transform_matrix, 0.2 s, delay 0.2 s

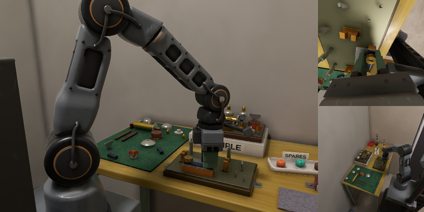R 330 -241 927, 0 0 -100, -90 -44 0, 24. Base. Camera -324 -426 1261, 86 45 -25, 46 -89 -1
matrix: 0.437 -0.899 -0.001 0.330 -0.899 -0.437 -0.001 -0.241 0.001 0.001 -1.000 0.927; gripper: 0.024
base: 0.000 0.000 0.000

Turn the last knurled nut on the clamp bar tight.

matrix: 0.595 -0.804 0.000 0.330 -0.804 -0.595 -0.001 -0.241 0.001 0.001 -1.000 0.927; gripper: 0.013
